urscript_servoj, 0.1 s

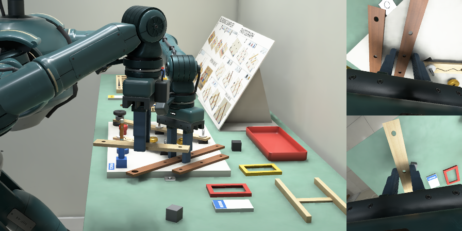R joints 107 91 -82 120 -77 113 -133, 307 -412 139, -1 -1 -100, 25 97 -1, 24. L joints 95 -4 -97 80 97 -84 124, 410 -108 12, 0 0 -100, -64 76 0, 35. Torso joints 244. Base. Camera 260 -1401 442, 10 96 -25, 100 -10 2
servoj([1.8742, 1.5850, -1.4296, 2.0965, -1.3429, 1.9652, -2.3298]) # right
rq_move(198) # right
servoj([1.6664, -0.0734, -1.6913, 1.3957, 1.6872, -1.4614, 2.1579]) # left
rq_move(173) # left
set_torso([0.244])
set_base([0.000, 0.000, 0.0000])

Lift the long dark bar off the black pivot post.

rq_move(212) # right
servoj([1.6803, -0.0718, -1.6767, 1.3964, 1.6978, -1.4772, 2.1572]) # left
set_base([0.000, 0.000, 0.0003])
